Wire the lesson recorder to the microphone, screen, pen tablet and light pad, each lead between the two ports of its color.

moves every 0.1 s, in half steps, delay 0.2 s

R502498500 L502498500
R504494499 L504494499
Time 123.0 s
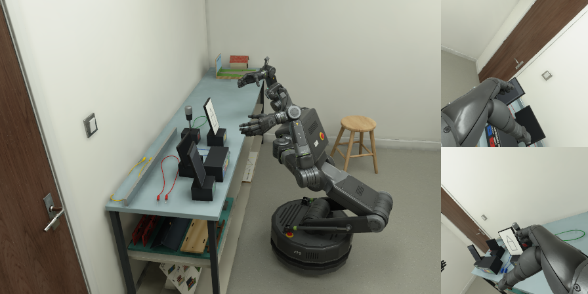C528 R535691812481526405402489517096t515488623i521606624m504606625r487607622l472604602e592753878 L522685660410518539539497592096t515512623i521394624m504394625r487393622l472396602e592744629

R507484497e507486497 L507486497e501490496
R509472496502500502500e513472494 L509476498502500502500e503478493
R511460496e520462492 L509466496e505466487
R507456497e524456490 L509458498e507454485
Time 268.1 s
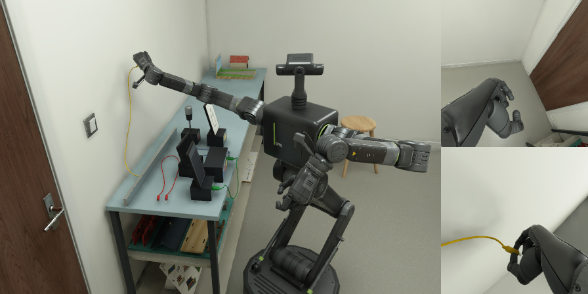C528 R392628739487532594445419520000t518536605i519557607m506545563r490543556l478542551e475668718 L536669484440570539525470592013t517473606i517433607m506456574r490459567l478461560e644651510

R503440493516502499500e494486491
R504440491516502499500e492486488
R502440490516502499500
R504440491516504499500
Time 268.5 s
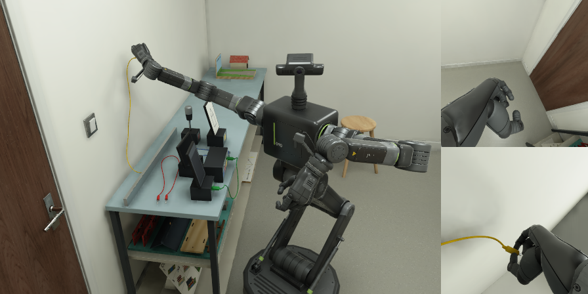C528 R392617738489522597445418512000t518536605i519557607m506545563r490543556l478542551e474665716 L536669484440570539525470592013t517473606i517433607m506456574r490459567l478461560e644651510

R506440489515504499500
R505440487515502499500
R505440487516502499500
R507440487516504499500
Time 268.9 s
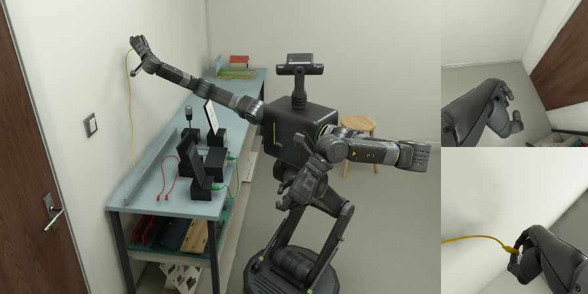C528 R392605737491512599444417505000t518536605i519557607m506545563r490543556l478542551e472660713 L536669484440570539525470592013t517473606i517433607m506456574r490459567l478461560e644651510

R507442485516504499500
R507442483516504499500
R507442483516504501500
R509438483516504501500
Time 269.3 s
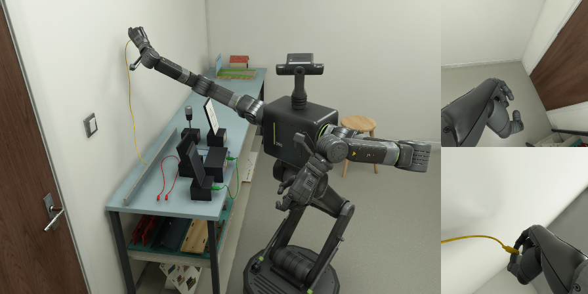C528 R393592734494501600443418497000t518536605i519557607m506545563r490543556l478542551e471655710 L536669484440570539525470592013t517473606i517433607m506456574r490459567l478461560e644651510

R512426478518506500500t503522488
R516412472523508498500e497464473
R520410469523508498500e496464471
R520418471521508498500
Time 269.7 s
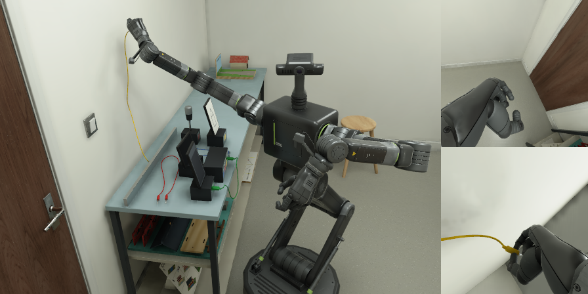C528 R395579731497489599443418489000t518536605i519557607m506545563r490543556l478542551e471649707 L536669484440570539525470592013t517473606i517433607m506456574r490459567l478461560e644651510

R521426474518506500500
R521432476518506500500
R521440478516506499500
R520444479514506501500
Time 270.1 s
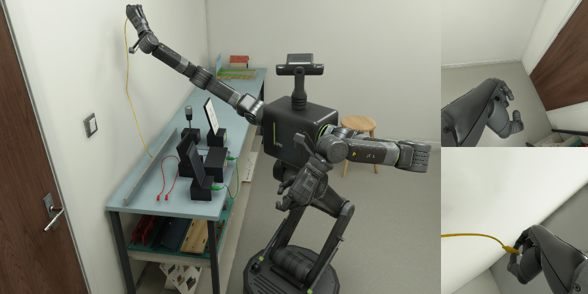C528 R400560724503473596441421480000t518536606i519557607m506545563r490543556l478542551e471640700 L536669484440570539525470592013t517473606i517433607m506456574r490459567l478461560e644651510

R520448481512506500500
R520452481512506500500
R520456483512504500500
R519462487510504500500
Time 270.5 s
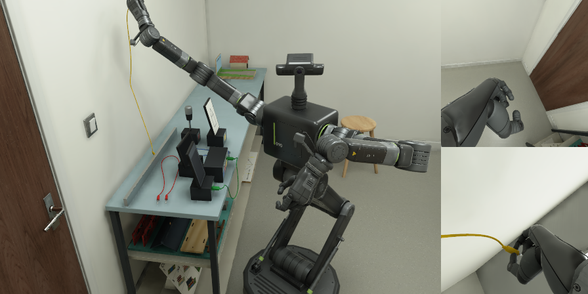C528 R404549720507464593440424475000t518536606i519557607m506545563r490543556l478542551e473634697 L536669484440570539525470592013t517473606i517433607m506456574r490459567l478461560e644651510

R517466487508504500500
R514472489506504501500
R512478492506502501500
R509484494
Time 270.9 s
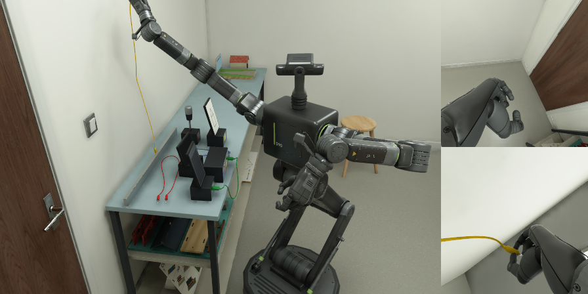C528 R407542718510458590439425472000t518536606i519557607m506545563r490543556l478542551e474632695 L536669484440570539525470592013t517473606i517433607m506456574r490459567l478461560e644651510

R507490497
hold
hold
hold
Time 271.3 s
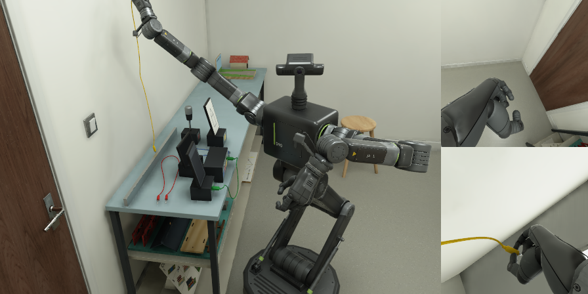C528 R409539717511456589439426471000t518536606i519557607m506545563r490543556l478542551e474630695 L536669484440570539525470592013t517473606i517433607m506456574r490459567l478461560e644651510

hold
Rt502522487i506477480
B499499500
B495496499
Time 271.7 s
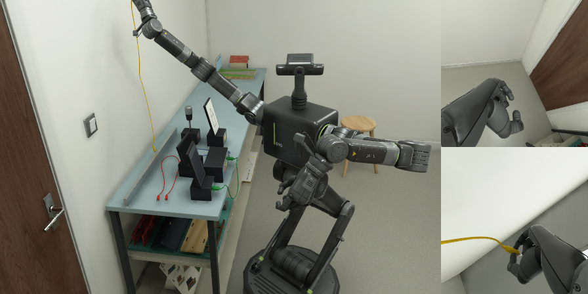C528 R409539717511456589439426471000t518536606i519557607m506545563r490543556l478542551e474630695 L536669484440570539525470592013t517473606i517433607m506456574r490459567l478461560e644651510

B489491499
B483486498
R503500515 B477481497
B472477496
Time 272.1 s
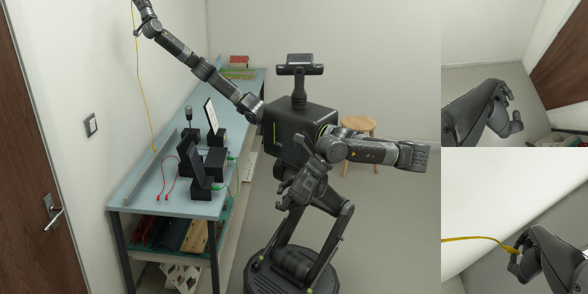C528 R409538719511456589439426471000t518536606i519557607m506545563r490543556l478542551e475630700 L536670487440570540525469592013t517473606i517433607m506456574r490459567l478461560e644651515

B467473496
B462469495
B458465495
B455463494
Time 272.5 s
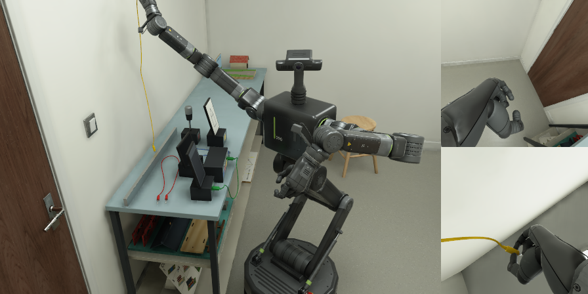C528 R413539739512456589439426472000t518536606i519557607m506545563r490543556l478542551e479630719 L537669505441570540526470592013t517473606i517433607m506456574r490459567l478461560e645651532

B451460494
B449458493
B446456493
B444454493
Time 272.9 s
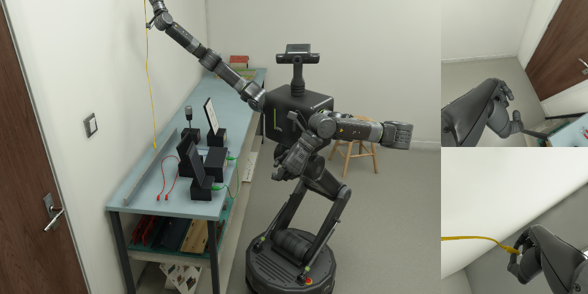C528 R418539767513456589439426473000t518536606i519557607m506545563r490543556l478542551e484630747 L538669531441570541528469591013t517473606i517433607m506456574r490459567l478461560e647651557

B444454493
B444454493
B444454493
B445455493
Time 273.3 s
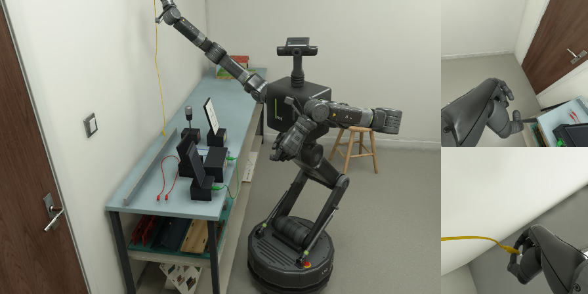C528 R424539798515456589438426474000t518536606i519557607m506545563r490543556l478542551e489630772 L540669559442570542530470591013t517473606i517433607m506456574r490459567l478461560e649651579

B446456493
Rt503521488 B449458494
B451460494
B455463494
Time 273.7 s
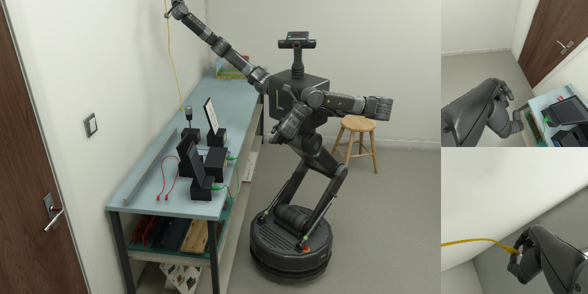C528 R432539832517456588438426475000t518536606i519557607m506545563r490543556l478542551e496630804 L543669590443570543532470590013t517473606i517433607m506456574r490459567l478461560e653651608

B459467495
B463470496
B468473496
B473477496
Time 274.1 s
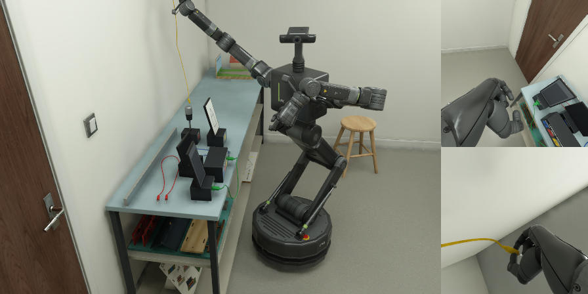C528 R440539862519456588437426477000t518536606i519557607m506545563r490543556l478542551e504630836 L546669619444570544533470589013t517473606i517433607m506456574r490459567l478461560e657651637

B478482497
B483487498
B489491499
hold
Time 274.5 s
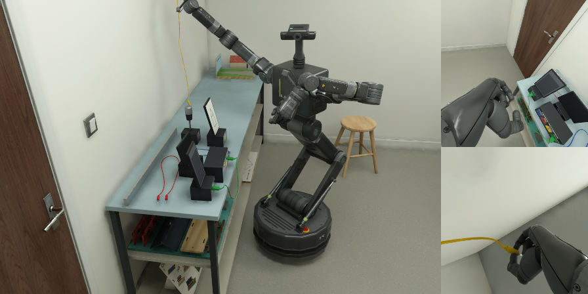C528 R445539878520456588437426477000t518536606i519557607m506545563r490543556l478542551e508630849 L548669634444570545534470589013t517473606i517433607m506456574r490459567l478461560e658651649

hold
hold
hold
hold
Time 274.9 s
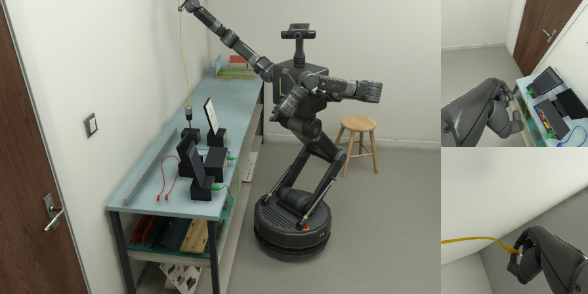C528 R445539880520456588437426477000t518536606i519557607m506545563r490543556l478542551e508630851 L548669636444570545534470589013t517473606i517433607m506456574r490459567l478461560e659651650

hold
hold
hold
hold
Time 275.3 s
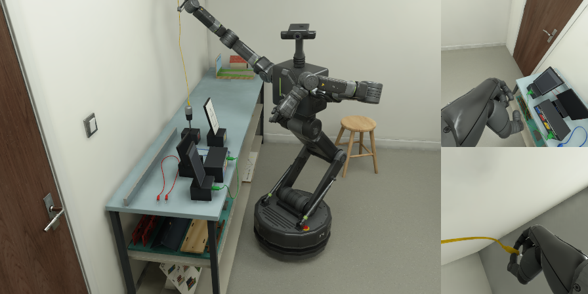C528 R445539879520456588437426477000t518536606i519557607m506545563r490543556l478542551e508630851 L548669635444570545534470589013t517473606i517433607m506456574r490459567l478461560e659651650

hold
hold
hold
hold
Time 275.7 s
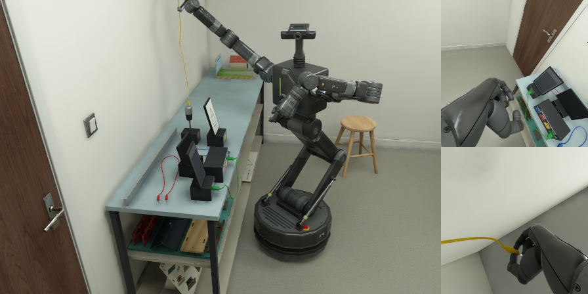C528 R445539880520456588437426477000t518536606i519557607m506545563r490543556l478542551e508630851 L548669636444570545534470589013t517473606i517433607m506456574r490459567l478461560e659651650

hold
B500502495
B500509484
B500517468
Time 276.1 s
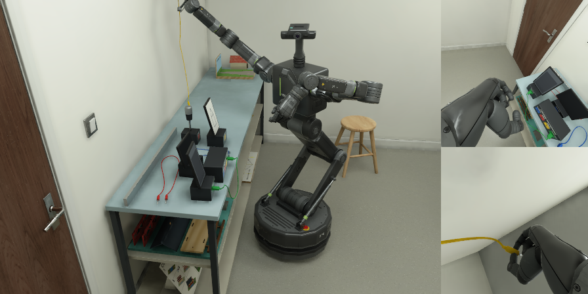C528 R445539880520456588437426477000t518536606i519557607m506545563r490543556l478542551e509630851 L548669636444570545534470589013t517473606i517433607m506456574r490459567l478461560e658651650

B499525453
Rt502521489i506477479 B499531441
B500536434
B500538430
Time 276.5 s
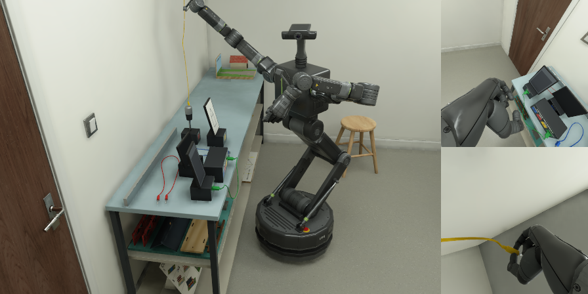C528 R462539890529456585435426484000t518536606i519557607m506545563r490543556l478542551e526630855 L538669636450570551544470585013t517473606i517433607m506456574r490459567l478461560e648651636

B500537430
B500534435
B501529444
B500523455
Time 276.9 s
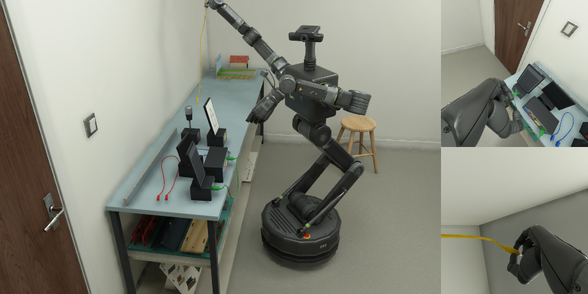C528 R500538903546456577433426498000t518536606i519557607m506545563r490543556l478542551e553630856 L522669639461570560560470574013t517473606i517433607m506456574r490459567l478461560e628651617

B500516470
B500507486
hold
hold
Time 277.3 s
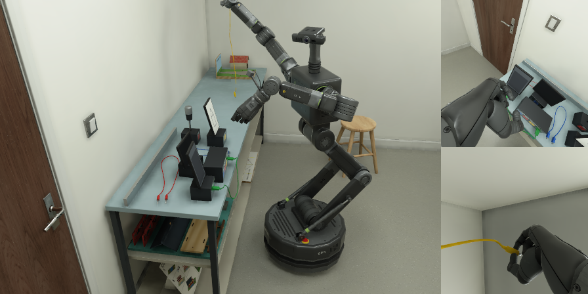C528 R521538907555456571433426506000t518536606i519557607m506545563r490543556l478542551e566630855 L511669642469570565569469566013t517473606i517433607m506456574r490459567l478461560e617651609

hold
hold
hold
hold
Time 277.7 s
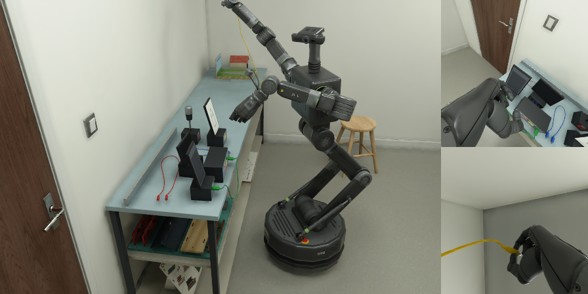C528 R520539909555456571433426506000t518536606i519557607m506545563r490543556l478542551e566630855 L511669644469570564569470566013t517473606i517433607m506456574r490459567l478461560e617651610

hold
hold
hold
hold
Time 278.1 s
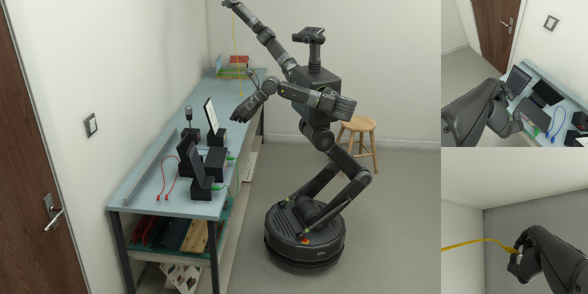C528 R521539908555456571433426506000t518536606i519557607m506545563r490543556l478542551e566630855 L511669643469570564569470566013t517473606i517433607m506456574r490459567l478461560e617651610

hold
hold
hold
R488498488497492495500
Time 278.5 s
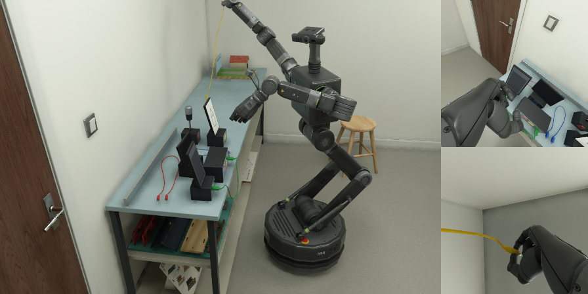C528 R521539908555456571433426506000t518536606i519557607m506545563r490543556l478542551e566630855 L511669643469570564569470566013t517473606i517433607m506456574r490459567l478461560e617651610

R476500477494486491500
R467500469492482488500
R465502469492480486500
R466504467494480487500
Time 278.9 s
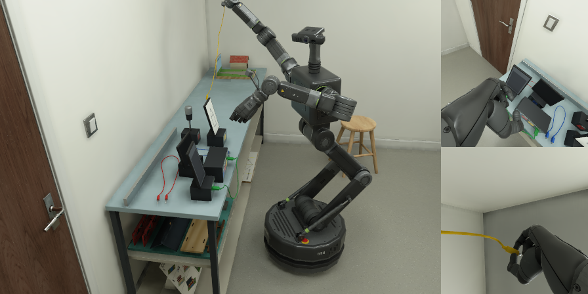C528 R517539905548456576430429504000t518536606i519557607m506545563r490543556l478542551e566631856 L511669643469570564569470566013t517473606i517433607m506456574r490459567l478461560e617651610

R466508467492480486500
R464512465492482488500
R467518461492482488500
R469526459492482488500
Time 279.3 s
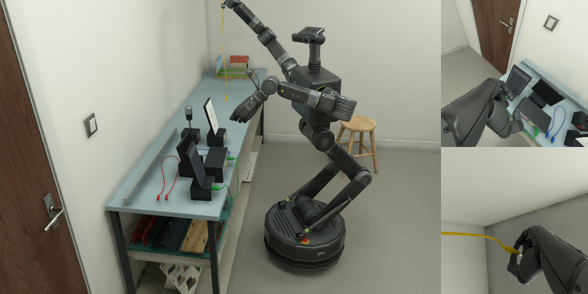C528 R510540900535456583424435498000t518536606i519557607m506545563r490543556l478542551e567631857 L511669643469570564569470566013t517473606i517433607m506456574r490459567l478461560e617651610

R473532460492480486500
R479536461492480486500
R481538460492480488500
R483540462492482488500
